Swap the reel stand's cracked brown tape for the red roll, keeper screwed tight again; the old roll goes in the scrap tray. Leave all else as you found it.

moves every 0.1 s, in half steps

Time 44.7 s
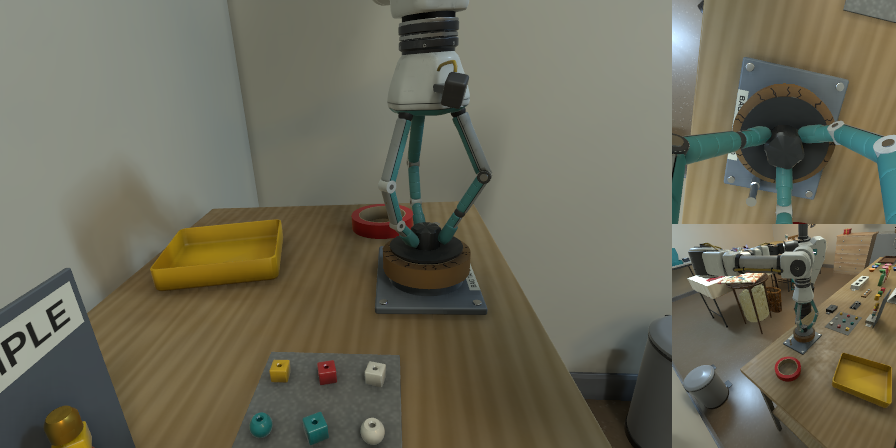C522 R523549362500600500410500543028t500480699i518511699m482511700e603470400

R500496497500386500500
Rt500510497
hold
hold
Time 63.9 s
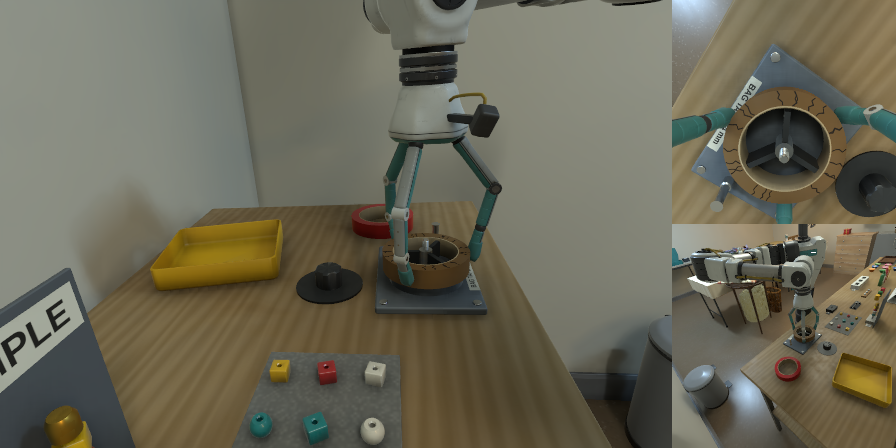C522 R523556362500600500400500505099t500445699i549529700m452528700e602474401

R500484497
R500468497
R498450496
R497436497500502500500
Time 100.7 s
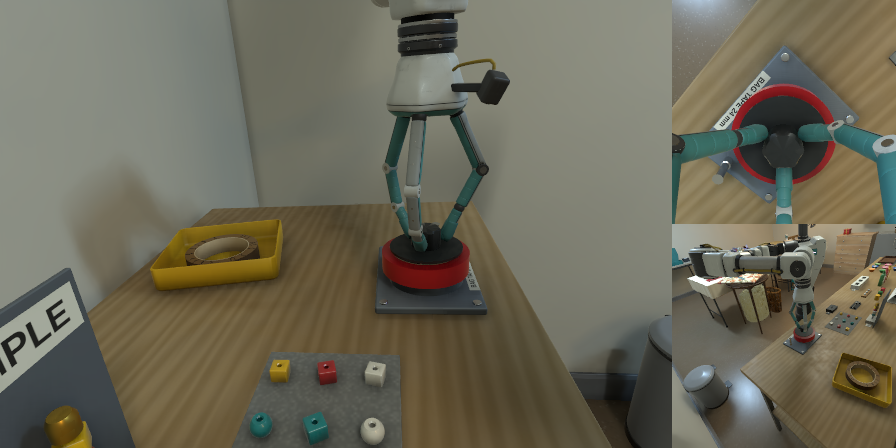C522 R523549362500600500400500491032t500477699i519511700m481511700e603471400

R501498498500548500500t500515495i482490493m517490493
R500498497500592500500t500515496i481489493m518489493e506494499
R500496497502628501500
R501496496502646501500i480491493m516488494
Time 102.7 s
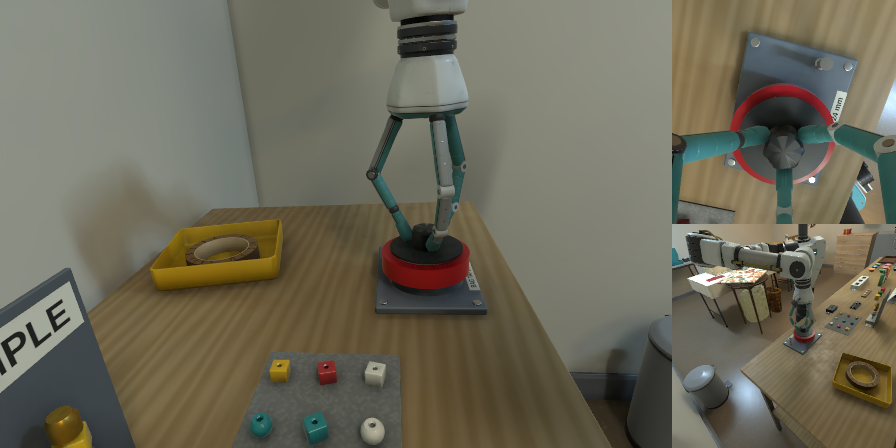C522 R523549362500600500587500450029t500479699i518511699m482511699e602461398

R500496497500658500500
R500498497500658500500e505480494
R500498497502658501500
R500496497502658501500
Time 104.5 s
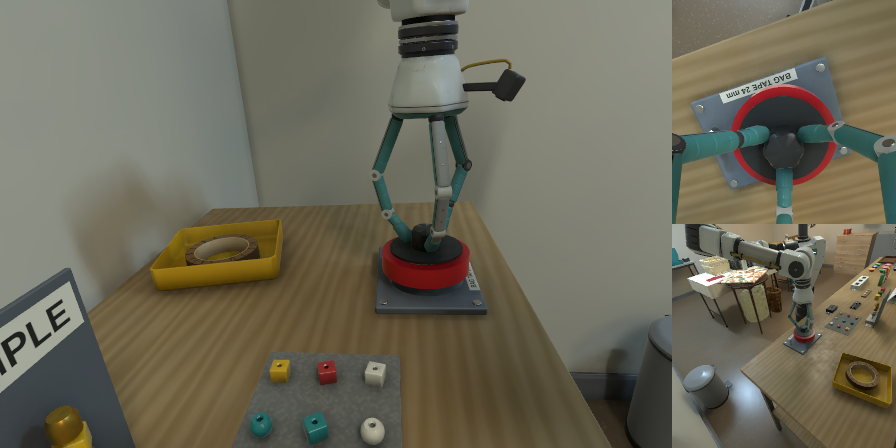C522 R523549362500600500418500443031t500478699i519511699m481511699e602452395

R500498497500408500500t500499500i501501500m499501500
R500498497500372500500t500499500i501501500m499501500
R500498497500354500500t500498500i502501500m499501500e505526509
R500498497500346500500m498501500
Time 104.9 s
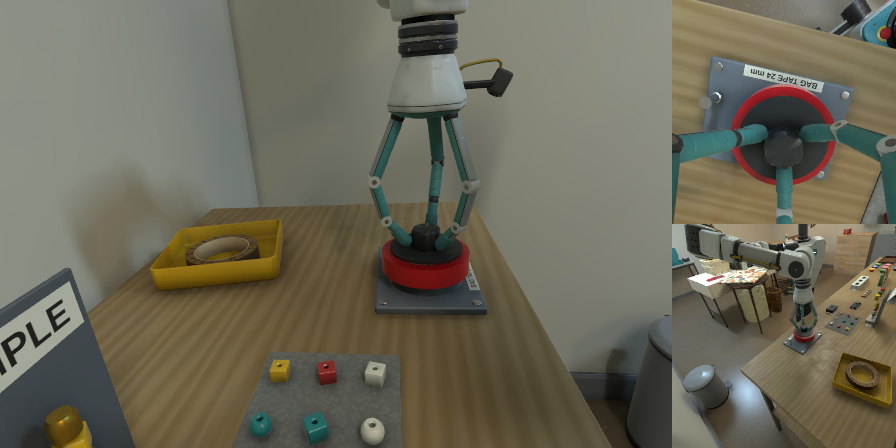C522 R523549362500600500467500406035t500475699i520513699m479512699e602455396

R500498497501344498500
R500498497501342498500t500499500i502501500m498501500
R500498497500342500500t500499500e507522508
R500498497500342500500t500499500
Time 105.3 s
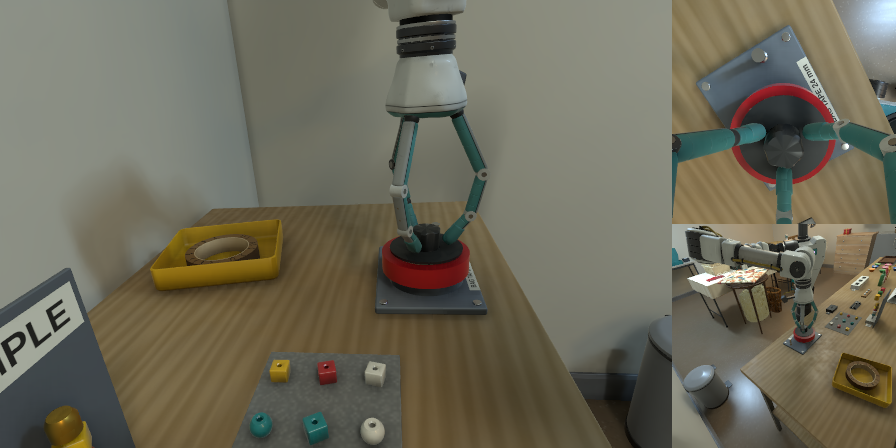C522 R523549362501600500538500408039t500474699i522514699m477513699e602458397

R500498497500342500500i501500500m499500500
R500498497502342501500t500499500
R500498497500344500500e508524506
R501498498500344500500
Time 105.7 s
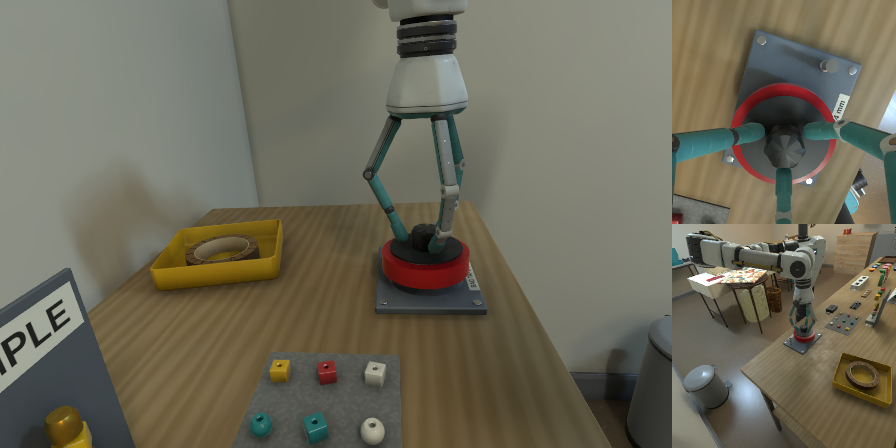C522 R523549362500600500597500475041t500473699i523514699m477513699e602461398

R500498497500342500500e506518505
R500498497500342500500
R500498497500342500500
R500498497500342500500e505516504
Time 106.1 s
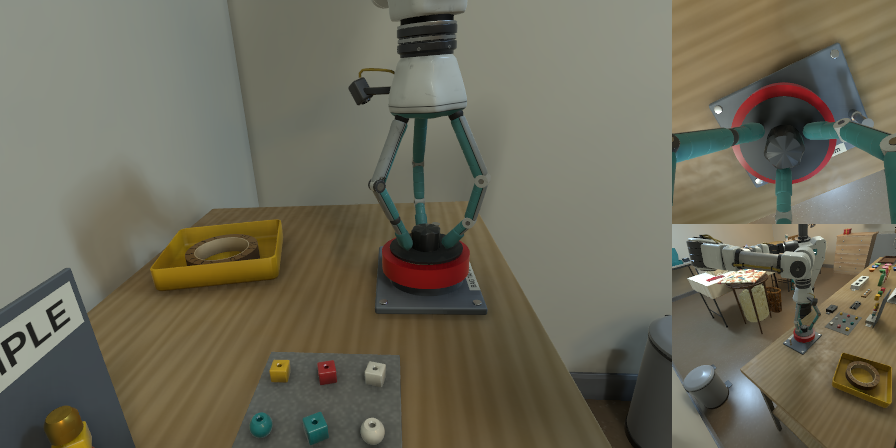C522 R523549362500600500584500555041t500473699i523514699m477513699e602464399

R500498497500342500500
R500498497500342500500
R500498497500342500500e509516505
R501498498500342500500
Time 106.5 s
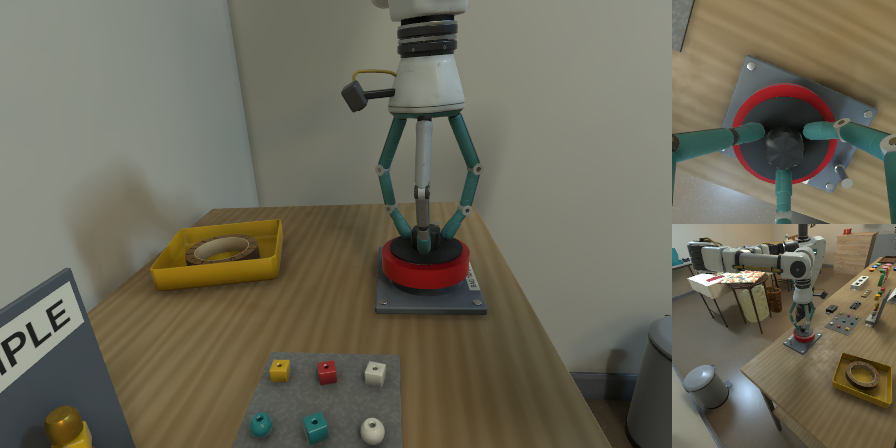C522 R523549362500600500516500599041t500473699i523514699m477513699e603466400

R500498497500342500500
R501498496500344500500e507516503
R500498497500344500500
R500496497500342500500
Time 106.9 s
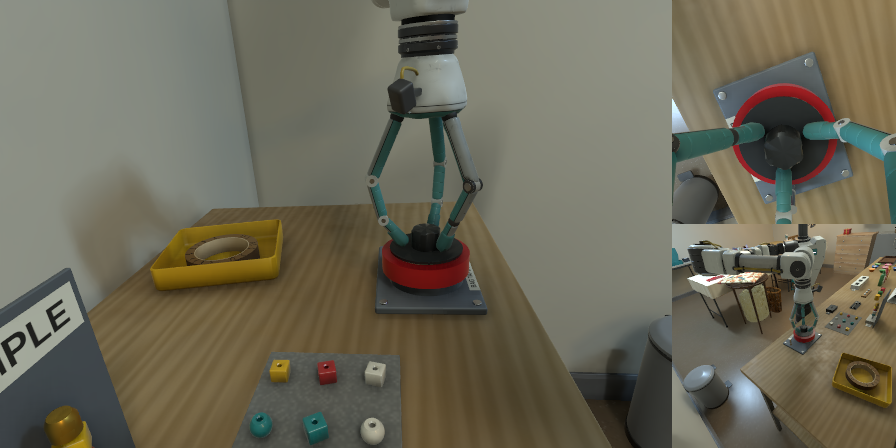C522 R523549362500600500439500579041t500473699i523514699m477513699e603468400

R500498497500342500500e507514503
R500498497500342500500
R500498497502350501500
R501498496502388501500
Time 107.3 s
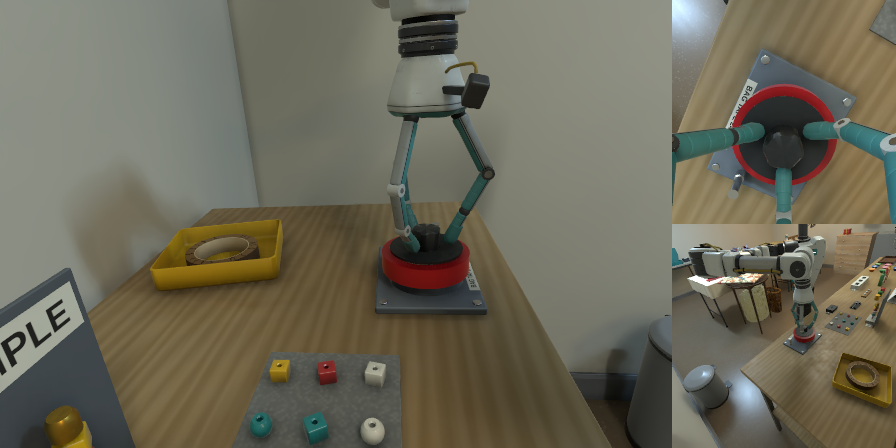C522 R523549362499600500400500510041t500473699i523513699m477513699e603471400

hold
R500498497501470498500
hold
hold
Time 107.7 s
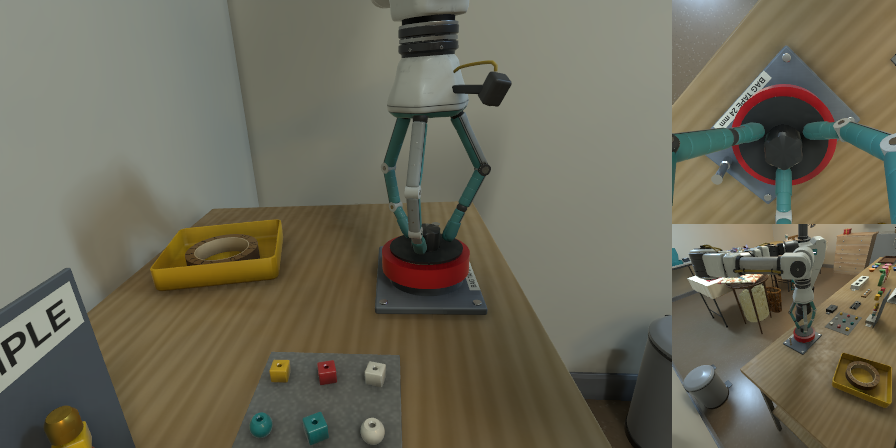C522 R523549362500600500401500490041t500473699i523514699m477513699e603472400

hold
hold
Rt500501500i498499500m502499500
R500498497500502500500t500504500i496497500m504498500
R500498497500504500500
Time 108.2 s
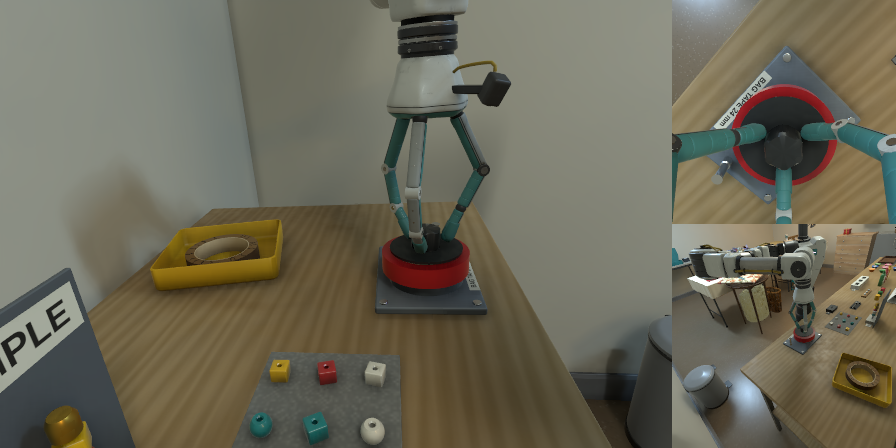C522 R523549362500600500401500490035t500476699i520512699m479512699e603472400

Rt500504500i496498500m504498500
R501498498500504500500t500504500i496498500m504498500
R501498498500510500500t500499500i499500500m501500500
R501498498500548500500t500505498i492495497m508495497e508492499
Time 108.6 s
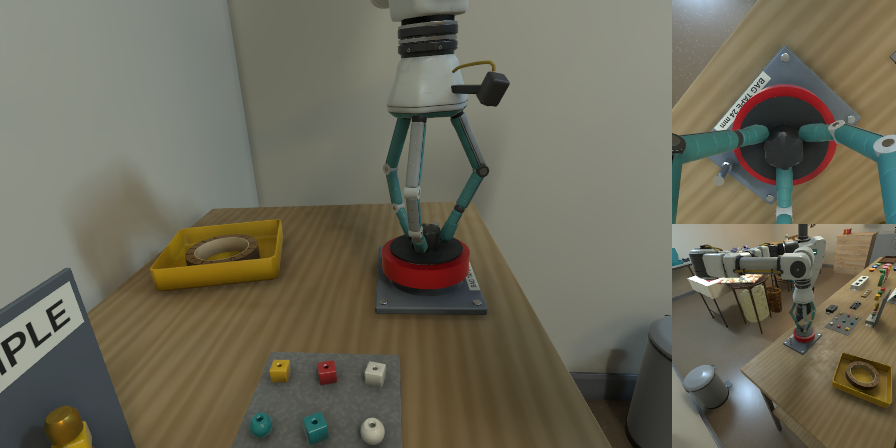C522 R523549362500600500400500494033t500477699i519511700m480512700e603472400

R500498497500592500500t500511496i484491494m515491494
R500498497502628501500t500514496i480489493m519488493
R500496497502646501500t500510497i482493494m514489495e504490498
R500496497500654500500t500508498i485495495m510491496
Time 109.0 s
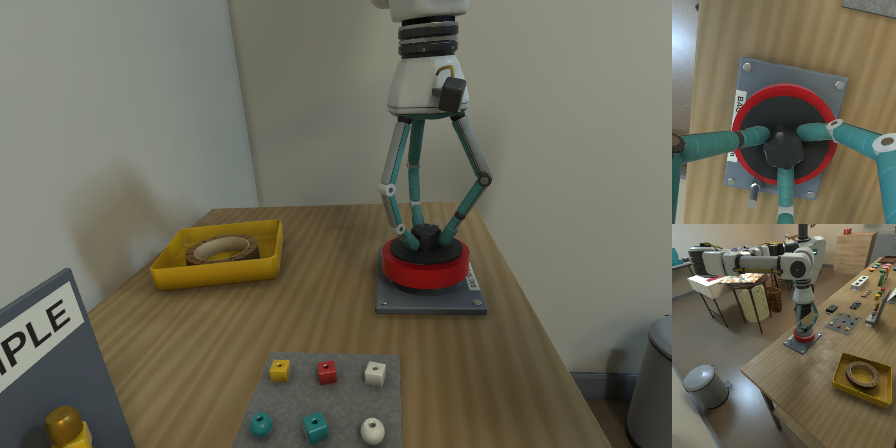C522 R523550362500600500416500554029t500479698i519509699m483512699e603470400

R500496497500656500500e504488498
R500496497500658500500
R500496497500658500500e507486498
R500498497500658500500
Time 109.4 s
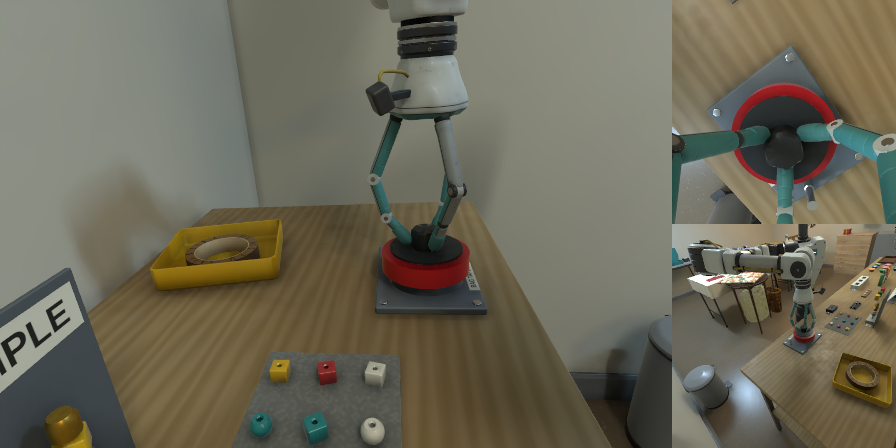C522 R523550362500600500472500596029t500479698i519509699m482511699e603468400

R500496497500656500500i485496495
R500498497502656501500e507486498
R500496497502658501500
R500496497500658500500e504480495
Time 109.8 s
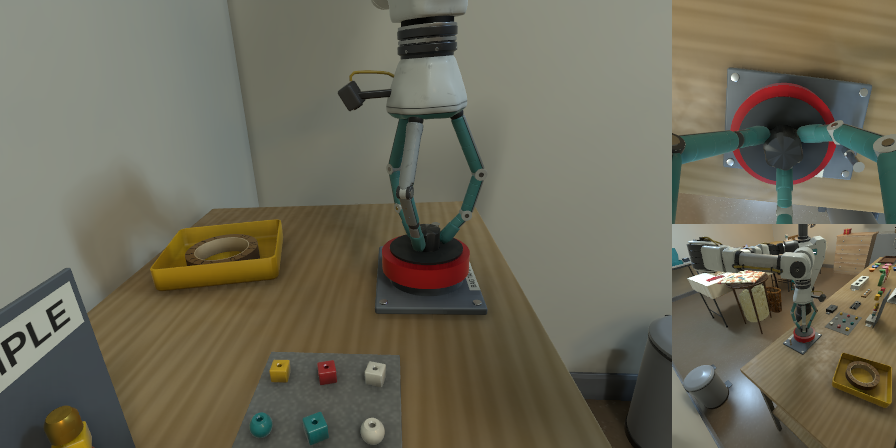C522 R523550362500600500560500580029t500479698i518510699m482511699e603466399

R501496496500658500500
R500496497500658500500
R501498496500658500500
R500498497500658500500
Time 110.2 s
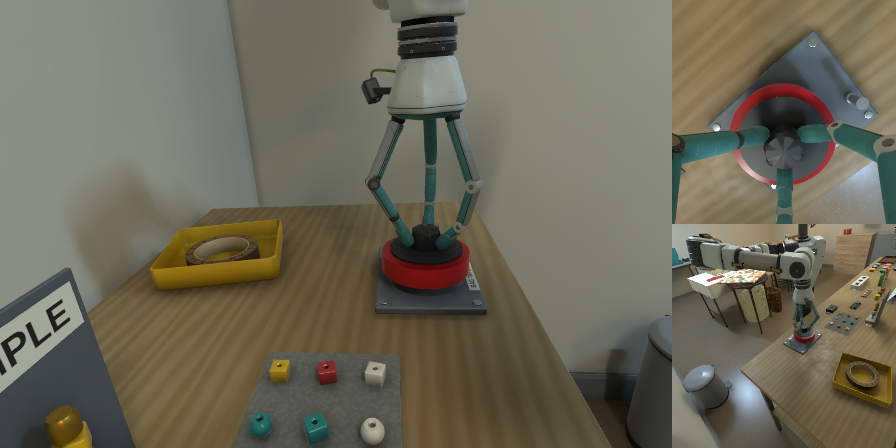C522 R523550362500600500600500510029t500479698i518510699m482511699e603463399

R500496497500658500500e505480494
R500496497500656500500
R498496496500656500500
R498496496500658500500
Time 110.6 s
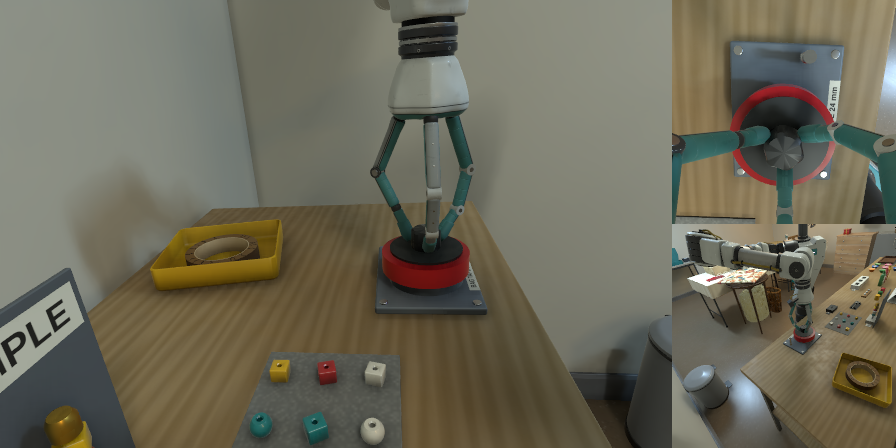C522 R523550362500600500575500434029t500479698i518510699m482511699e603460398

R500498497500658500500e501480493
R500496497500658500500i485495496m512490496
R500496497500658500500t500510497i483494494m514489495
R500496497500658500500t500512497i481493494m516488494e503478493
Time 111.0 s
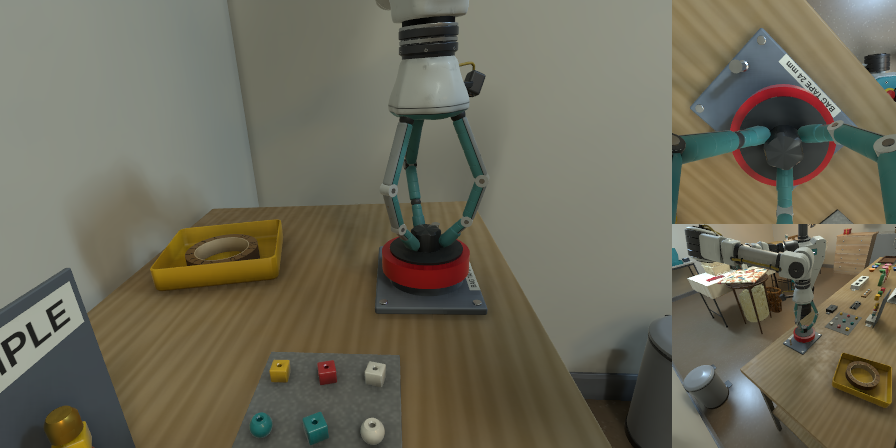C522 R523550362500600500502500400029t500479698i518510699m482511699e603457397

R500498497500658500500t500509498i483494495m513490496
R500496497500658500500
R498498496500650500500t500510498m514489495
R498498499500612500500t500510497
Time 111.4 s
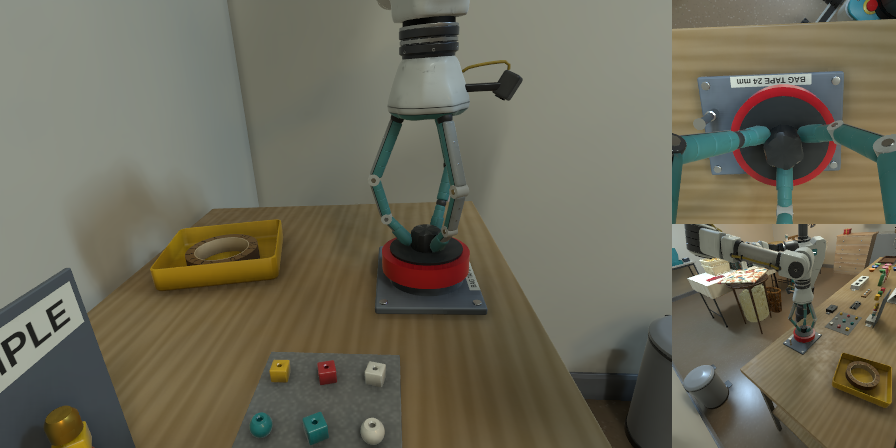C522 R523550362500600500429500429029t500479699i518510699m482511699e602454396

hold
R498496499500530500500t500511497i482494494m515489494
Rt500512497i481493494m516488494
Rt500512496i480492493m517488493
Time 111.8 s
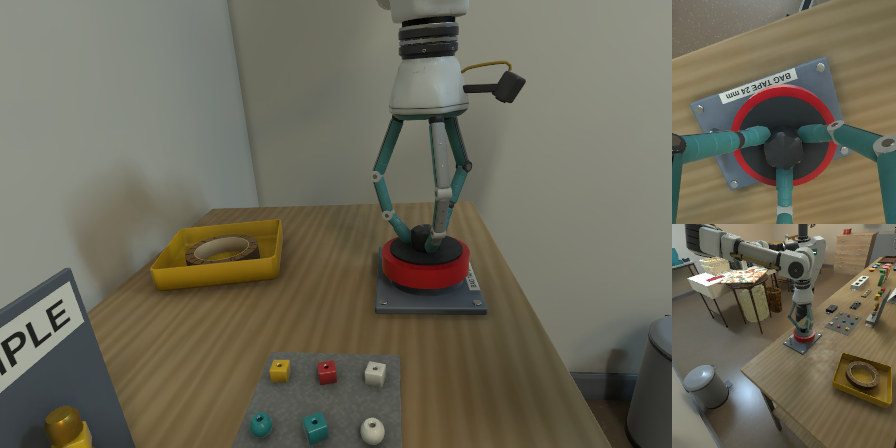C522 R523550362500600500416500445029t500479698i518510699m482511699e602453396

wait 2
Rt500509497i484494495m513491495
R500496497500490500500t500503500i495498499m504497499e501500498
R500496497500454500500t500499500i501500500m499500500e504504501
R500498497500412500500t500499500i501501500m499501500
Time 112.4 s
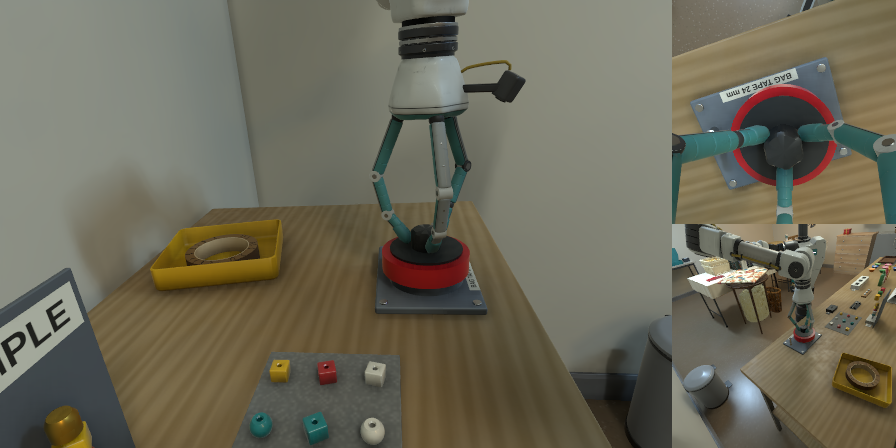C522 R523550362500600500420500441031t500478699i519511699m481511699e602453395

R500498497500378500500t500499500i501501500m499501500
R500498497500360500500t500499500i502500500m499502500
R500498497503354500500t500498500m498501500e505526509
R500498497502350501500
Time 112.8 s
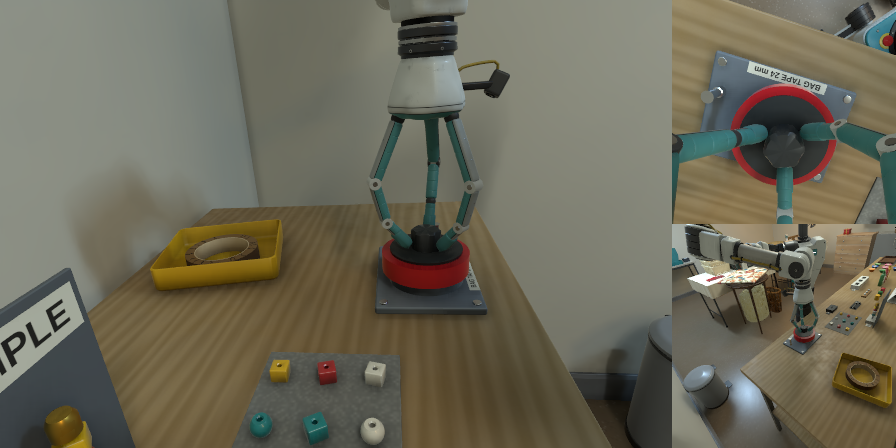C522 R523550362500600499464499407035t500476699i521512700m480513699e602456397

R501498496503350500500t500500499e505518507
R501498496500350500500t500500501i502501500m498501500
R500498497500350500500t500499501i502502500
R500498497500350500500t500498501e506518505
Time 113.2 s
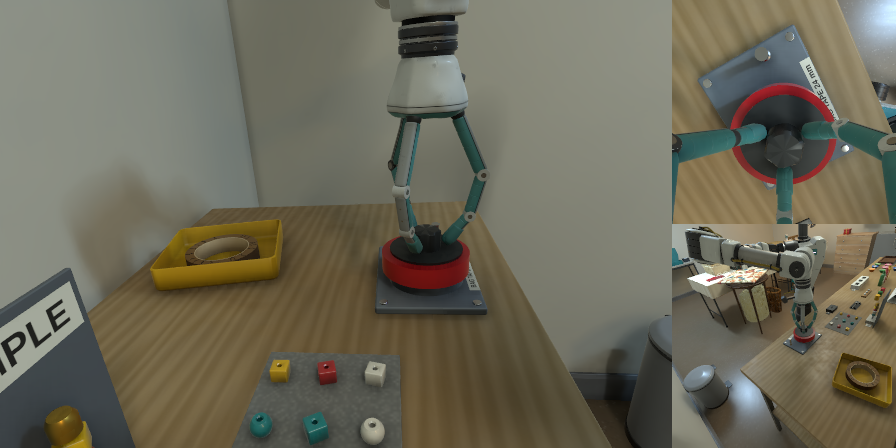C522 R523550362500600500550500413039t500475699i523513700m477514699e603459398

R501498498501350498500
R500496497502350501500
R500496497502350501500
R501498498500350500500e506518505
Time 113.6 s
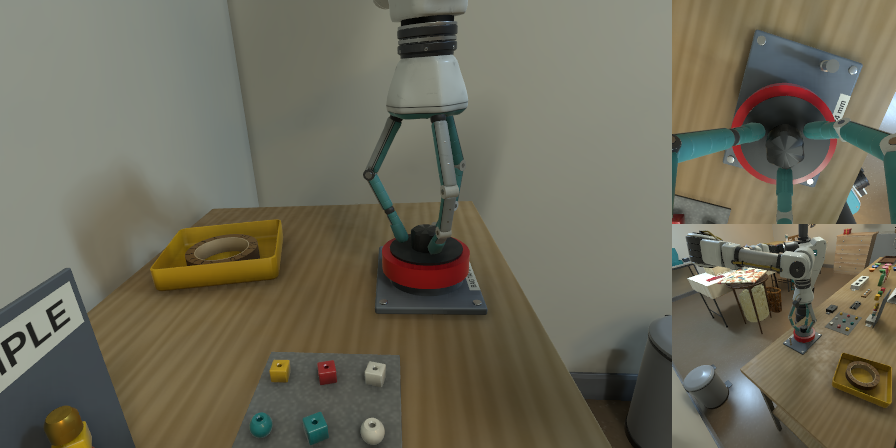C522 R523550362500600500594500465041t500473699i524514700m477514699e603462398

R501498498501350498500
R500498497501350498500
R498498496500350500500
R500498497500358500500e506520505
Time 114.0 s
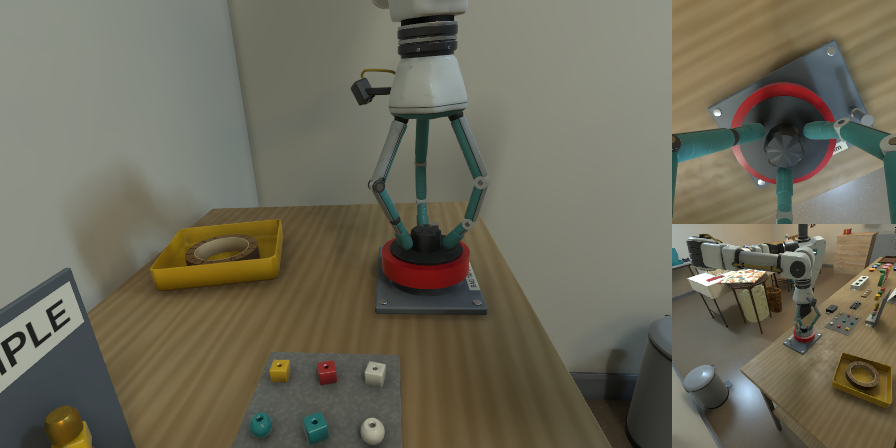C522 R523550362500600500586500550041t500473699i524514700m477514699e603464399

R500498497500394500500
R500496497500436500500
hold
R500498497
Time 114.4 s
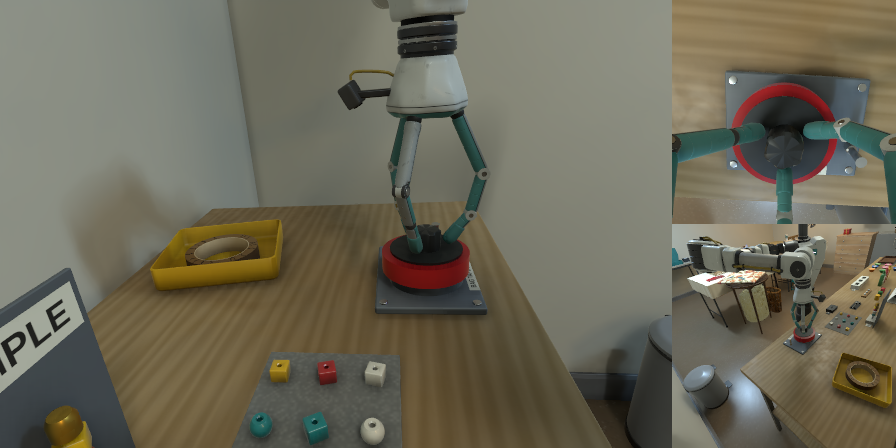C522 R523549362500600500555500583041t500473699i524514700m477514699e603466399

hold
hold
Rt500502500i497498500m502498500
R500498497500502500500t500505500i495497500m504497500
hold
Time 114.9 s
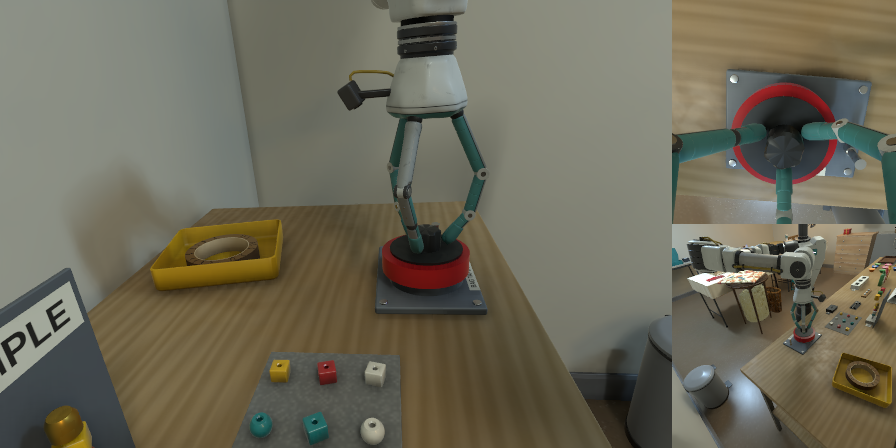C522 R523550362500600500554500584036t500476699i521512700m479512699e603466399

R500498497500504500500t500504500i495497500m504498500
Rt500505500i499500500m504498500
R500498497502510501500t500504499i495497498m505497499
R500498497502540501500t500509497i487493495m512493496
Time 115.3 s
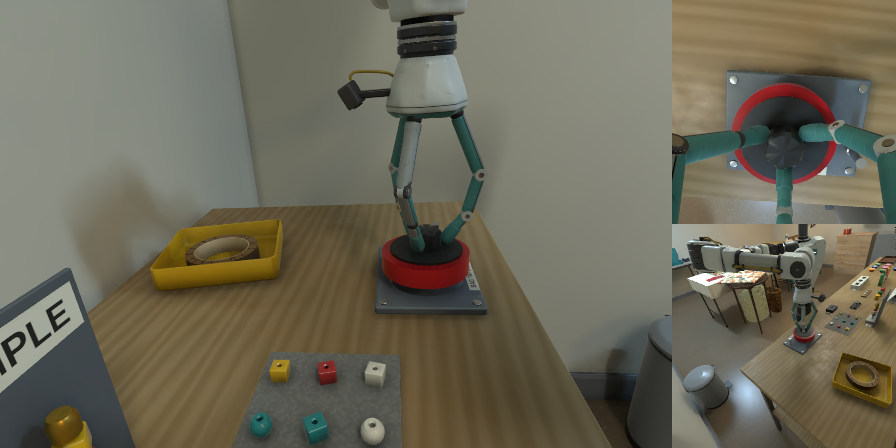C522 R523550362500600500556500583031t500479700i519511700m481512700e603466399

R501498498500576500500t500510497i485492495m513492495e504494498
R501498498500604500500m512491495
R500498497500618500500t500509497
R500498497500624500500e507488498
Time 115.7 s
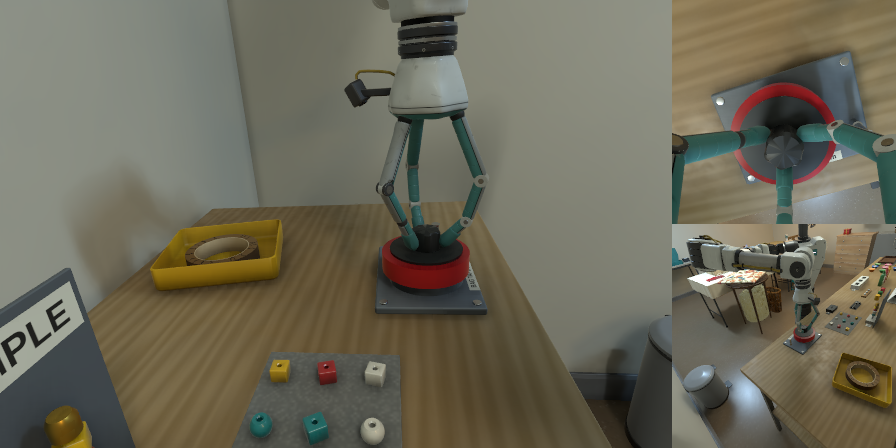C522 R523550362500600500582500557029t500479699i518510699m482511699e603464399

R500498497500626500500i486494496
R500496497500628500500
R500498497500626500500
R500498497500622500500e505486497
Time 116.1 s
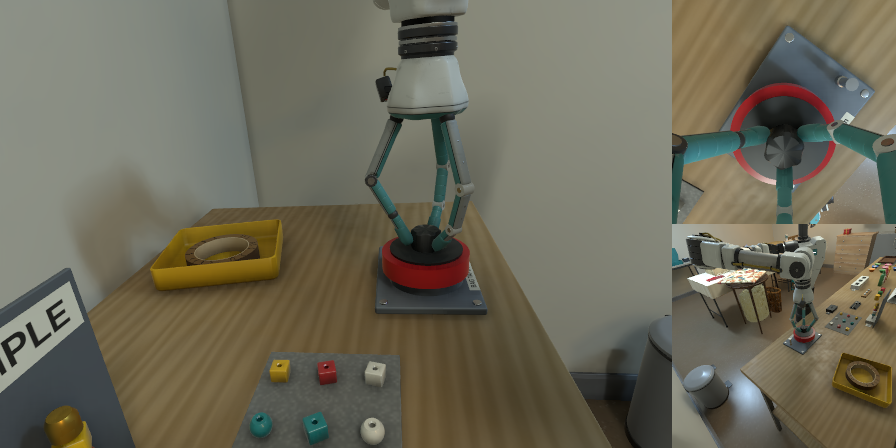C522 R523550362500600500599500487029t500479699i518510699m482511699e603463399

R500498497500614500500
R500496497500602500500
R500498497500590500500
R500498497500580500500
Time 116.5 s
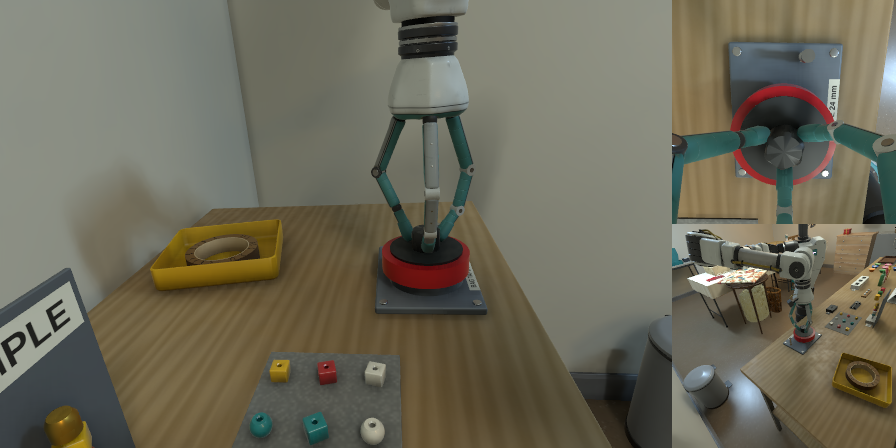C522 R523550362500600500577500436029t500479699i518510699m482511699e603460398

R500498497500576500500
R500498497500574500500e503492497
R500498497500574500500t500511497i483494495m512489496
R500498497500574500500t500513496i480494493m513487494
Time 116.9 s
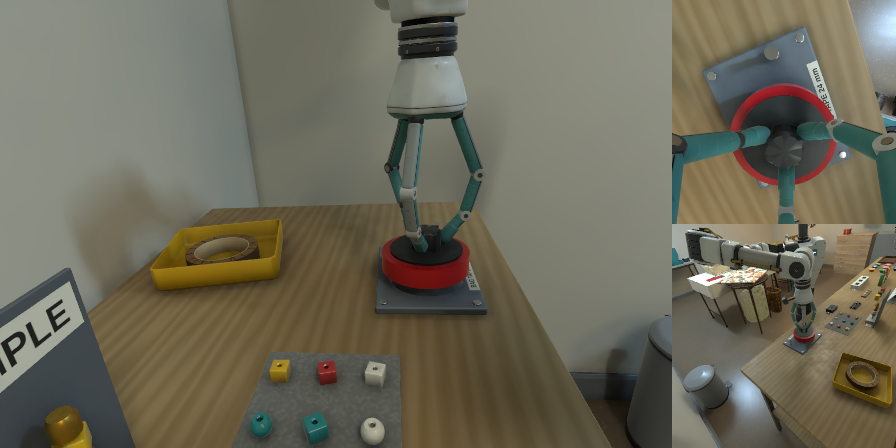C522 R523550362500600500550500413029t500479699i520508699m483512699e603459398

R501498498500572500500t500514496i477494493m514484494
R501498498500560500500i476496493m513484494
R500498497500496500500i476497493m512482494
Ri476499493m512480494
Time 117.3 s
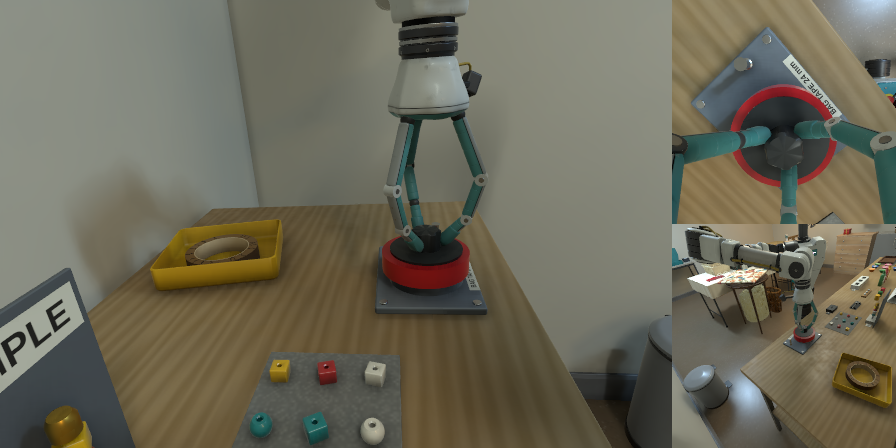C522 R523550362500600500518500402029t500480699i520506699m484514699e603458397

Ri476500493m511479493
hold
hold
R497498495500502500500
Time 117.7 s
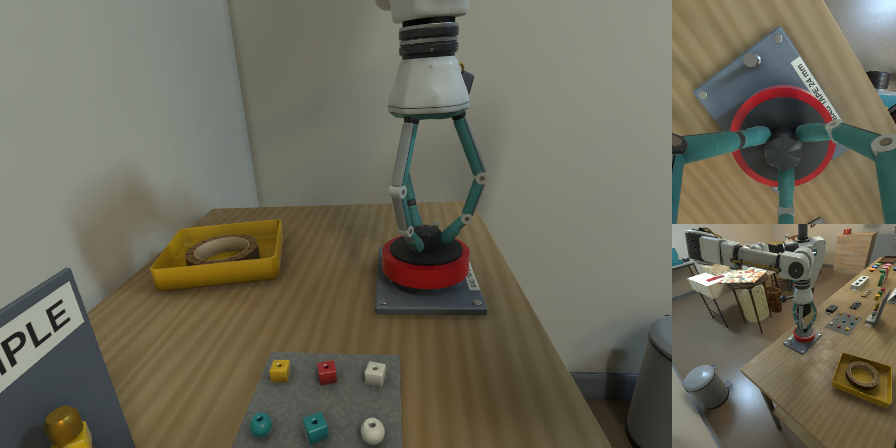C522 R523550362500600500530500405029t500479699i518508699m482513699e603459398

R497498495500508500500t500521492i468494488m523474487
R497498495500520500500t500526490i463491485m528471484
R497498495502528501500i462491485
R495498493502536501500i462492485m528470484e500494497
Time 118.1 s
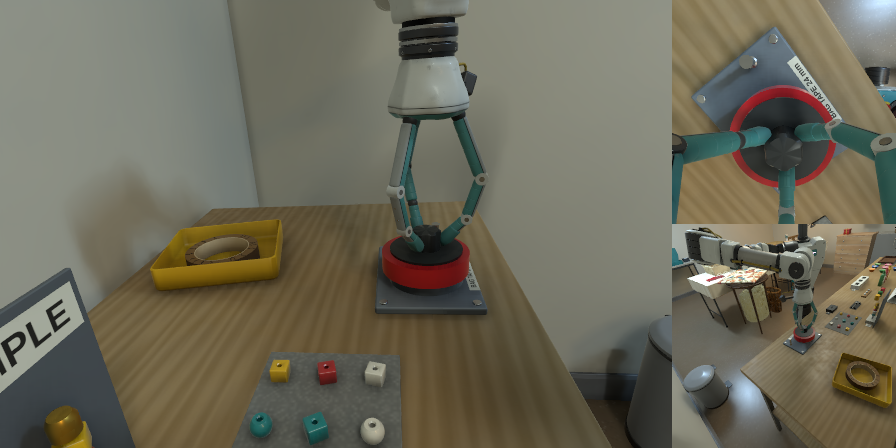C522 R523550362500600500523500403028t500480698i518507699m483513699e602459398

R495496493502538501500i461493485m526469484e498492496
R494496495500540500500e498490496
R494496495500540500500i460495485m525467485
R495496496500534500500
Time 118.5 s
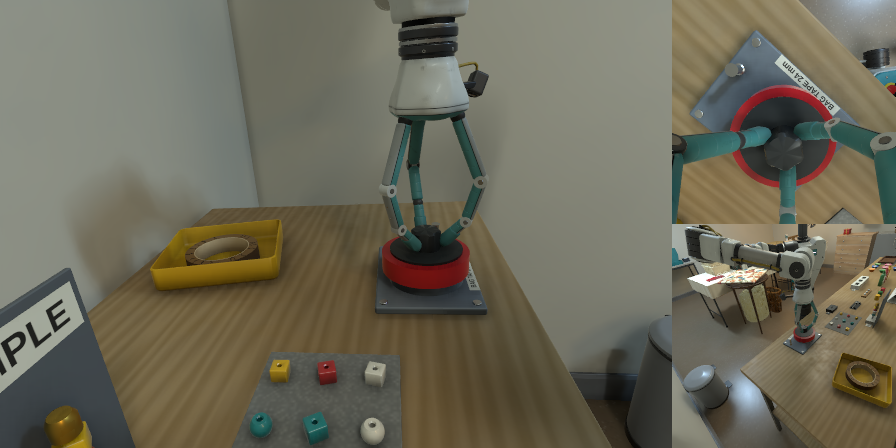C522 R523550362500600500504500400028t500480698i519506699m484514699e602457397

R495496496502528501500i459497484m524466484
R495496496502522501500
R495496496502518501500t501525491i459498485m524465484
R495496496500516500500t501525491i459499485m523463484
